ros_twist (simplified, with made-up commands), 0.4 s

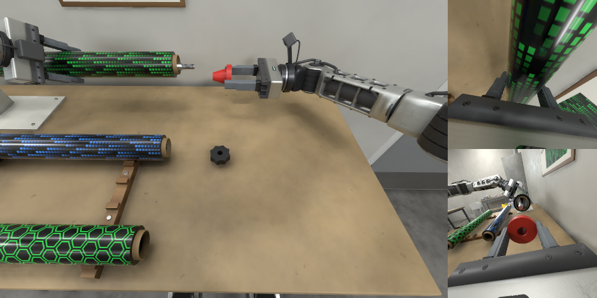R 563 -13 124, 2 100 0, 100 -2 0, 54. L 577 366 146, 66 -44 -60, 67 0 74, 58. Base. Head 0 51. Camera 117 0 388, 63 0 -78, 0 -100 0

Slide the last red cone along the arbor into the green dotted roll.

right_twist: {linear: {x: 0.000, y: 0.000, z: 0.000}, angular: {x: 0.00, y: 0.00, z: 0.00}}
right_gripper: {position: 0.046}
left_twist: {linear: {x: 0.000, y: 0.022, z: 0.000}, angular: {x: 0.00, y: 0.00, z: 0.00}}
left_gripper: {position: 0.048}
cmd_vel: {linear: {x: 0.000, y: 0.000}, angular: {z: 0.000}}
head: {pan: 0.00, tilt: 0.00}
